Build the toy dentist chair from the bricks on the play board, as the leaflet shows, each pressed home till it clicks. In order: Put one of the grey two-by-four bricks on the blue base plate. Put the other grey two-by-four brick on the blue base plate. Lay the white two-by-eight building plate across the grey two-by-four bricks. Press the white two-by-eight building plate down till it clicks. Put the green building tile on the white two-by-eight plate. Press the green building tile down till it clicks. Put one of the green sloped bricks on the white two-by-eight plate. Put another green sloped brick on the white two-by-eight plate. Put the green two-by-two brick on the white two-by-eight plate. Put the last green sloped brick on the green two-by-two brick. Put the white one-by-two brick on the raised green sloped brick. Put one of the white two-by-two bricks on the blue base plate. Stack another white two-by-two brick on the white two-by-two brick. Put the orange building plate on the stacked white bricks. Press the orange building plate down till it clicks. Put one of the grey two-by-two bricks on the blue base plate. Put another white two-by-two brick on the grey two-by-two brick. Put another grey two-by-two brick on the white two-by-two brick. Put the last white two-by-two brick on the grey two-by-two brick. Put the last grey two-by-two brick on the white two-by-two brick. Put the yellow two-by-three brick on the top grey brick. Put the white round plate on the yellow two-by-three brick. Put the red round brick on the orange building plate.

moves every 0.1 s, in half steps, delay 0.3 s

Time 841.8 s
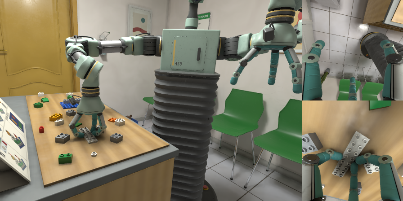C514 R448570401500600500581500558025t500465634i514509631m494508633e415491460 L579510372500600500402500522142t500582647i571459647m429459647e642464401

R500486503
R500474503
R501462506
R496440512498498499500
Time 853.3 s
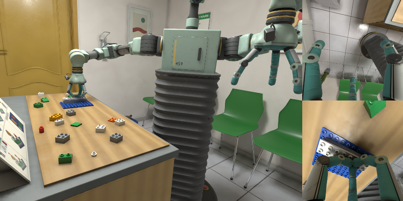C514 R393562509499600500581501558001t500491628i508504628m494504628e429491568 L579510372500600500402500522142t500582647i571459647m429459647e642464401

R490484490
R486492489
hold
R497498497i501501500
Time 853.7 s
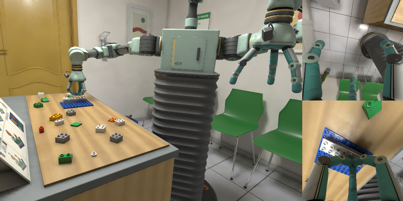C514 R392559509500600500581500558002t500490631i508504630m493504630e430490568 L579510372500600500402500522142t500582647i571459647m429459647e642464401

hold
hold
R481496485
R462498471
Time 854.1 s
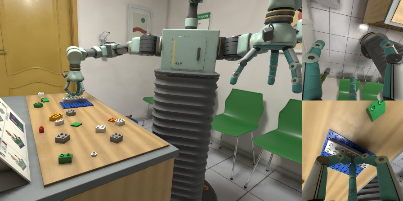C514 R390558507500600500581500558009t500487633i511506633m489506632e428490566 L579510372500600500402500522142t500582647i571459647m429459647e642464401

R462504471
R479514485
R493528499
R501538506
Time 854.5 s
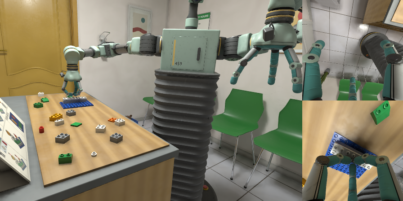C514 R386558504500600500581500558009t500487633i511506632m489506632e425489563 L579510372500600500402500521142t500582647i571459647m429459647e642464401

R499538507e501520498
R501542508i502501503m498501503e499524494
R498540509t500499501e501518498
R498534509t500499502i503502506m496502506
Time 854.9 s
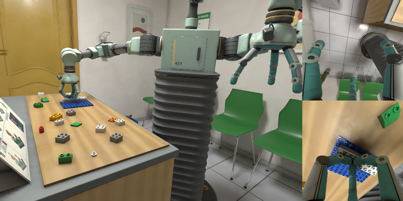C514 R384562503499600499581501558007t500488632i510505630m490506630e423490561 L579510372500600500402500522142t500582647i571459647m429459647e642464401

R501518506i505503507
R502502504i506503508m495503508
R503486503t500498503i507504508m494503508
R504474501i508504508m493503508
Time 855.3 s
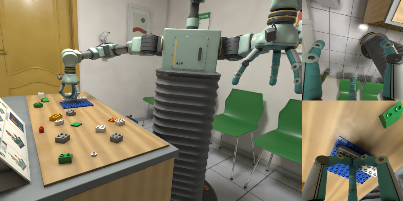C514 R384563503499600499581501558005t500488631i508505628m491505628e423492560 L580510372500600500402500522142t500582647i571459647m429459647e642464401

R504472501t500498502i507504507m493503507
R506476502t500499500i504502503m496502503
R504484501t500501499i498499498m502499498
R503490503i496498496m504498496
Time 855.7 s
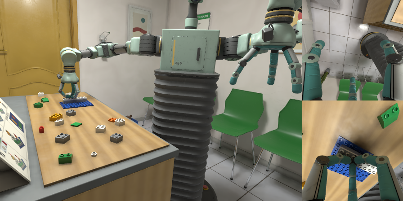C514 R384560503500600500581500558013t500486634i513508636m487507636e423490561 L578510372500600500402500522142t500582647i571459647m429459647e642464401

Ri496498496m504498496
hold
hold
hold
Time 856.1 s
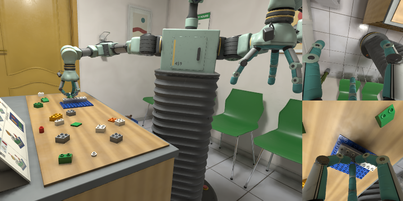C514 R385558503500600500581500558012t500487633i513507635m487507635e423488561 L579510372500600500402500522142t500582647i571459647m429459647e642464401

R516476477t500496500i503502500m497502500e494500492
R530458447t500488500i511506499m489506499e482496478
R549458405499502502500t500482501i516509500m484509500e464496450
R563474378500504500500e450498426
R571490362500506500500m492505500e442502404
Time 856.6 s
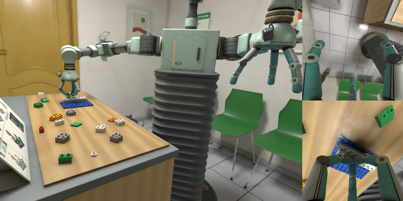C514 R385557502500600500581500558011t500486633i512507633m488506633e423488561 L579510372500600500402500522142t500582647i571459647m429459647e642464401

R575496357500506500500i503502500e440498390
R575496357500506500500e442488378
R575496357500506500500t500500499e446478363
R575496357498508499500
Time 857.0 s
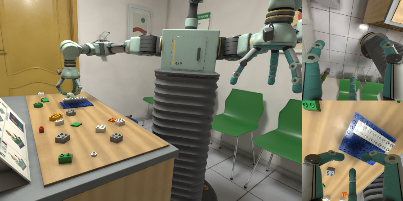C514 R394552483500600500582500557045t500469634i526515633m474515633e416488550 L579510372500600500402500521142t500582647i571459647m429459647e642464401

R575496357498508499500
R575496357498508499500
R575500360500506500500
R572510368499506502500
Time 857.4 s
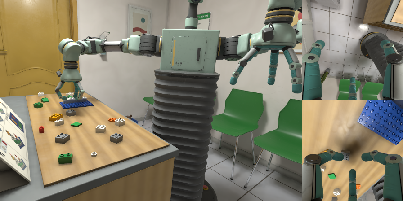C514 R407552458500600501584500554047t500469633i527516633m473516633e406485528 L579510372500600500402500522142t500582647i571459647m429459647e642464401

R563524384
R543540422e513500395
R524548458e509506438
R509540486
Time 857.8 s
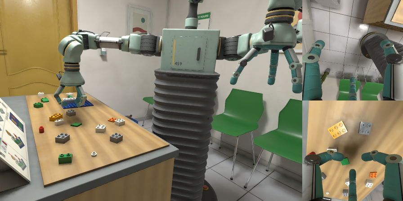C514 R419553433500600501587500550047t500469633i527516633m473516633e403479500 L579510372500600500402500522142t500582647i571459647m429459647e642464401

R504526498
R502512501498500499500
hold
hold
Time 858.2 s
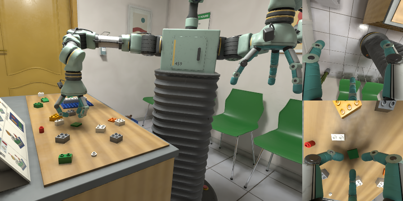C514 R424561422499600501587500549047t500469633i527516633m473516633e405480487 L579510372500600500402500522142t500582647i571459647m429459647e642464401

hold
R500498503
hold
hold
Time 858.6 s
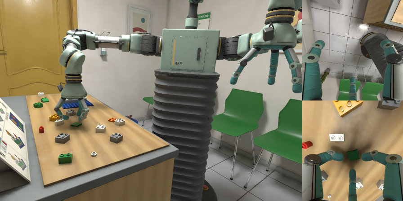C514 R425562422500600500587500549047t500469633i527516633m473516633e405481486 L579510372500600500402500522142t500582647i571459647m429459647e642464401

hold
R503504503
R502512504
R502524504
R500530503
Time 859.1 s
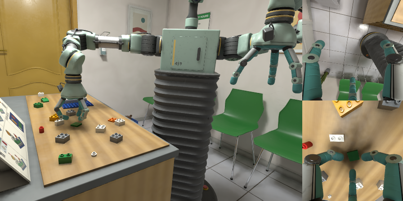C514 R424563422500600500587500549047t500469633i527516633m473516633e405481486 L579510372500600500402500522142t500582647i571459647m429459647e642464401

R502528501
R502522501
R503512503
R503504503
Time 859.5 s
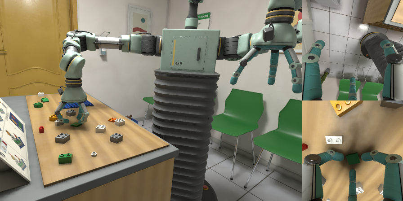C514 R424567423500600500587500549047t500469633i527516633m473516633e405482486 L579510372500600500402500522142t500582647i571459647m429459647e642464401

hold
hold
Rt500503500i496497500m504498500
Rt500504500i495497500
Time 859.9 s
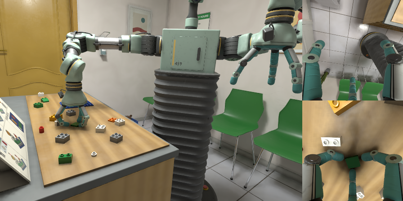C514 R424570423500600500587500549047t500469633i527516633m473516633e405483485 L579510372500600500402500522142t500582647i571459647m429459647e642464401

Rm504498500
Rt500505500i495497500m504497500
Rt500506500i495497500m504497500
Ri495497500m504497500
Rt500499499i499499499m501500499
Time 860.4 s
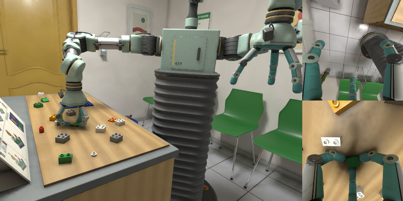C514 R424570423500600500587500549038t500472633i523513633m477514633e405483485 L579510372500600500402500522142t500582647i571459647m429459647e642464401

Rt500501498i496498497m504498498
Rt500502498i495497496m505497497
Rt500504498i495497497
hold
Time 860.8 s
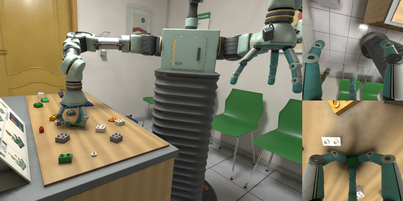C514 R425569423500600500587500549033t500475633i520512633m478512633e405483485 L579510372500600500402500522142t500582647i571459647m429459647e642464401

hold
R502492501
R502484501t500503499
R502472501
R500462503
R498442509
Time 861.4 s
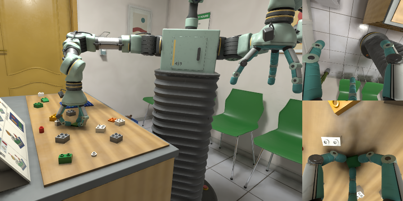C514 R425569423500600500587500549032t500475632i520512633m479513633e405483485 L579510372500600500402500522142t500582647i571459647m429459647e642464401

R491428524500502500500
R472430560500510500500
R453448599500518500500
R439470629500526500500
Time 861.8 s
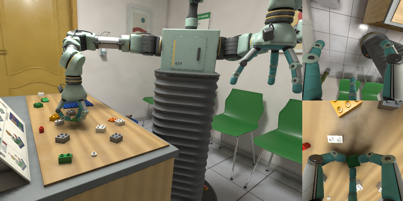C514 R424562423500600500587500549032t500474633i519512632m479513632e405482487 L579510372500600500402500522142t500582647i571459647m429459647e642464401

R434486642500532500500t500504498i496496498m504496497
R432494643501536498500
R432498643501540498500e529532648
R432498641503542500500e537532638
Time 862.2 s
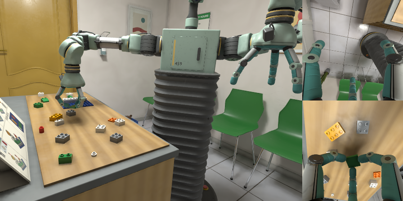C514 R416554440500600499592500539032t500474633i519512632m479513632e403481505 L579510372500600500402500522142t500582647i571459647m429459647e642464401

R432498643502542501500e546530630
R432498643502540501500e552526620
R432498643502540501500
R436498636500536500500i497497498m503495498
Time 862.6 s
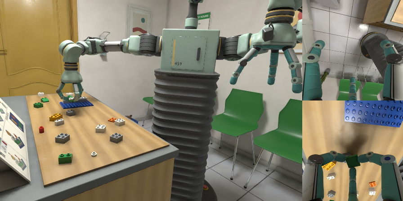C514 R404554464501600500599499516032t500474633i519511633m479512632e407486532 L579510372500600500402500522142t500582647i571459647m429459647e642464401

R441498627500530500500
R451498605500522500500
R461500579502514501500e528502538
R476502552502508501500t500503499i499497499m502497499
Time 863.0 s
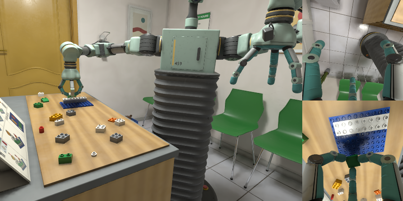C514 R392554489501600499600499493032t500474633i519511633m479512632e417490552 L579510372500600500402500522142t500582647i571459647m429459647e642464401

R485506534502504501500
R494512521t500503498
R497514510t500504498
R500514503
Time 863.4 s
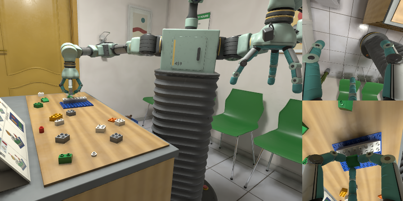C514 R386555502501600500599499485032t500474633i520511633m479512632e423490561 L579510372500600500402500522142t500582647i571459647m429459647e642464401

R502510501
R503506500
hold
R503500500
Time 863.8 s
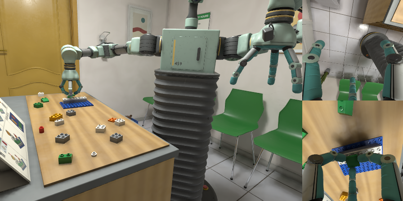C514 R385558504501600500599500484032t500474633i520510633m479511633e424491562 L579510372500600500402500522142t500582647i571459647m429459647e642464401

hold
R502498501
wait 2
R504500501503502503500
R506502502505502504500
R506504502
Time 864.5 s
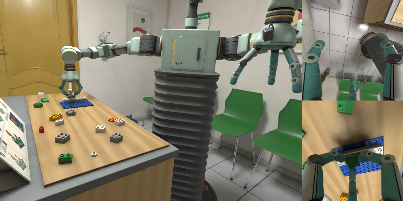C514 R385559504500600500599500484032t500474633i520510633m479511633e424491562 L579510372500600500402500522142t500582647i571459647m429459647e642464401

R503504503503500503500
R503504503
R502502501
R502502501
